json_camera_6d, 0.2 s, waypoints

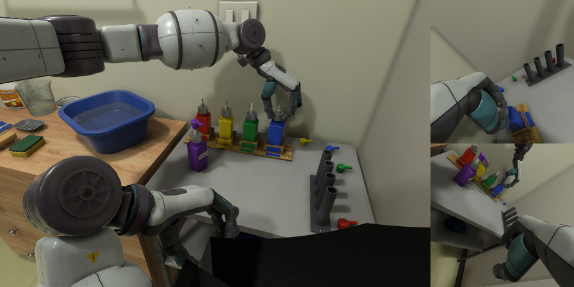R -12 186 428, 37 85 38, 68 -52 52, 50, tips 22 23 154, 30 93 155, 6 93 154. L 203 -95 773, 3 82 57, -98 -10 19, 23, tips 22 -35 153, 30 -78 155, 5 -79 154. Base. Camera 1306, -2 -82 -57
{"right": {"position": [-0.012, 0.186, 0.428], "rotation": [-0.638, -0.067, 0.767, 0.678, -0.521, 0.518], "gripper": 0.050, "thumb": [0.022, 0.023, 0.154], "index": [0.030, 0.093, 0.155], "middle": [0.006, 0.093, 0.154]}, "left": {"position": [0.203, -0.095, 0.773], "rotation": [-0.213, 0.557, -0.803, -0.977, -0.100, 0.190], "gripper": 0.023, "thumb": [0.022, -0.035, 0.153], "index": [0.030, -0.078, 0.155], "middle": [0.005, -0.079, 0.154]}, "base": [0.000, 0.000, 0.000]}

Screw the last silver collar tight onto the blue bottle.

{"right": {"position": [-0.012, 0.186, 0.428], "rotation": [-0.638, -0.067, 0.767, 0.678, -0.521, 0.518], "gripper": 0.050, "thumb": [0.022, 0.023, 0.154], "index": [0.030, 0.092, 0.155], "middle": [0.006, 0.094, 0.154]}, "left": {"position": [0.204, -0.095, 0.775], "rotation": [-0.191, 0.554, -0.810, -0.981, -0.096, 0.166], "gripper": 0.010, "thumb": [0.022, -0.035, 0.153], "index": [0.030, -0.078, 0.155], "middle": [0.005, -0.079, 0.154]}, "base": [0.000, 0.000, 0.000]}
